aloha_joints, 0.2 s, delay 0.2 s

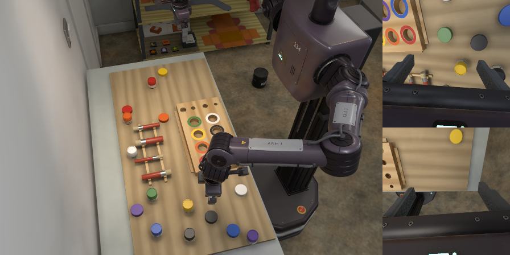R joints -8 128 4 112 -68 32 123, 406 -412 272, 0 0 -100, 0 -100 0, 110. L joints 107 53 -116 87 -72 28 108, 513 270 169, -8 -30 -95, 29 91 -31, 110. Torso joints 782. Base. Camera 758 803 1204, -20 -59 -78, -95 31 0
[1.876, 0.921, -2.019, 1.525, -1.264, 0.483, 1.877, 1.00, -0.146, 2.241, 0.072, 1.956, -1.188, 0.565, 2.144, 1.00, 0.782, 0.000, 0.000, 0.000]

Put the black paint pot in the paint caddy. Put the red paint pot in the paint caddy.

[2.054, 0.799, -2.225, 1.493, -1.260, 0.458, 1.841, 1.00, -0.145, 2.242, 0.072, 1.955, -1.189, 0.567, 2.144, 1.00, 0.781, 0.000, 0.000, 0.000]
